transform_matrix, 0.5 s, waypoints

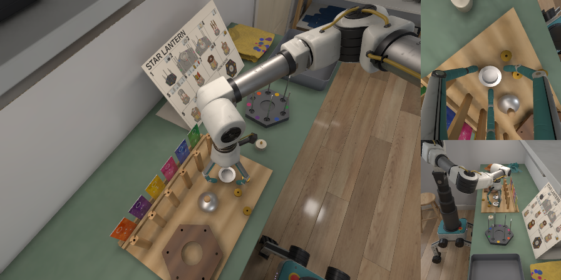R 458 -176 24, 0 0 -100, -41 91 0, 71, tips 0 -42 200, 36 21 200, -36 21 200. Base. Camera 312 67 706, 33 -41 -85, -86 -51 -8
matrix: -0.913 -0.407 -0.004 0.458 -0.407 0.913 -0.005 -0.176 0.006 -0.003 -1.000 0.024; gripper: 0.071; thumb: 0.000 -0.042 0.200; index: 0.036 0.021 0.200; middle: -0.036 0.021 0.200
base: 0.000 0.000 0.000

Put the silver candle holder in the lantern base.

matrix: -0.914 -0.406 -0.002 0.458 -0.406 0.914 -0.003 -0.176 0.003 -0.002 -1.000 0.022; gripper: 0.059; thumb: 0.000 -0.037 0.200; index: 0.031 0.018 0.200; middle: -0.031 0.018 0.200
